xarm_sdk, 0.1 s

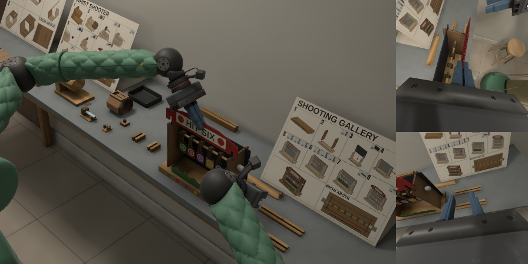R 692 -327 208, 82 -4 -57, -5 -100 0, 32. L 773 -63 252, -3 -67 -74, -100 5 0, 2. Base. Camera -215 -821 1124, 64 50 -58, 64 -77 4
right.set_servo_cartesian([691.7, -327.2, 208.1, -179.8, -55.1, -3.3])
right.set_gripper_position(249)
left.set_servo_cartesian([773.2, -62.7, 252.2, -179.8, -42.4, -92.9])
left.set_gripper_position(16)
base.move(0.0, 0.0, 0.0)

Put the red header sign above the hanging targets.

right.set_servo_cartesian([691.8, -327.1, 208.0, -179.8, -55.1, -3.3])
left.set_servo_cartesian([772.7, -62.1, 249.6, -179.9, -42.4, -92.9])
left.set_gripper_position(3)
